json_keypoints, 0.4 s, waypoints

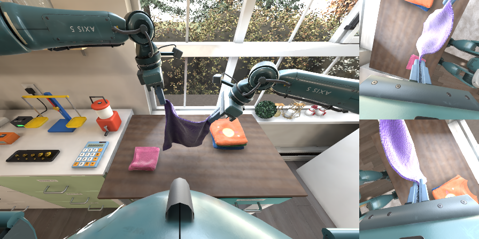R 452 -123 1065, 17 44 -88, 97 -22 7, 3. L 471 63 1137, 3 -16 -99, -99 -15 0, 3. Base. Head 0 43. Camera 112 0 1379, 73 0 -68, 0 -100 0
{"right": {"points": [431.9, -175.9, 1170.8, 440.6, -120.7, 1064.0, 462.9, -125.9, 1065.6]}, "left": {"points": [467.7, 82.2, 1255.4, 460.1, 60.8, 1137.0, 482.5, 64.3, 1137.1]}, "base": [0.0, 0.0, 0.000], "head": [0.001, 0.753]}

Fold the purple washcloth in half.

{"right": {"points": [448.3, -170.4, 1198.4, 445.3, -132.8, 1083.9, 468.4, -135.2, 1084.9]}, "left": {"points": [463.9, 93.5, 1235.7, 454.6, 74.8, 1117.1, 475.2, 76.1, 1117.1]}, "base": [-0.1, -0.1, 0.000]}
